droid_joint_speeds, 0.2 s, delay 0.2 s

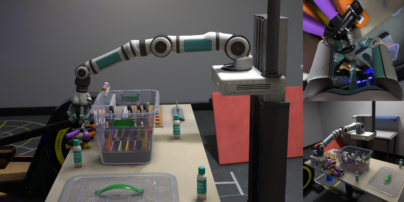R joints 5 82 31 0 59 0, 838 -61 51, 14 -1 -99, 99 -8 14, 52, tips 0 -34 146, 32 -11 146, 20 28 146, -20 27 147, -32 -11 147. Torso joints 691. Base. Camera 452 2100 718, 1 -97 -26, -100 0 -3

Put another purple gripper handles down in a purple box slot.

[0.00, 0.04, -0.07, 0.00, 0.03, 0.00, 0.67, 0.000, 0.000, 0.000, 0.000, 0.000, 0.000, 0.000, 0.000, 0.000, 0.000, 0.000, 0.000, 0.000, 0.000, 0.000, 0.000, 0.000, 0.000, 0.00]
